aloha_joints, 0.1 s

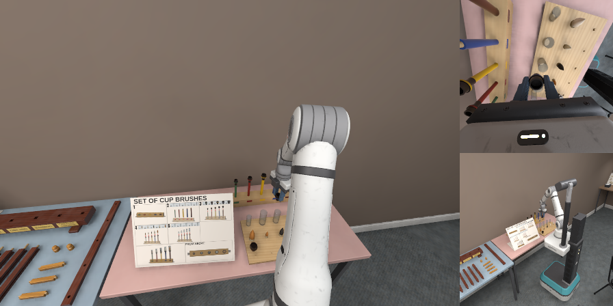R joints 25 32 107 0 42 53, 523 -219 185, -1 0 -100, -98 -22 1, 30. Torso joints 549. Base. Camera 10 131 819, 81 -18 -56, -22 -98 0
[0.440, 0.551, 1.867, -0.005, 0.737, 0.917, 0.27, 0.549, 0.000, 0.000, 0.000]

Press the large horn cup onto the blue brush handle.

[0.434, 0.621, 1.624, -0.004, 0.907, 0.921, 0.00, 0.549, 0.000, 0.000, 0.000]
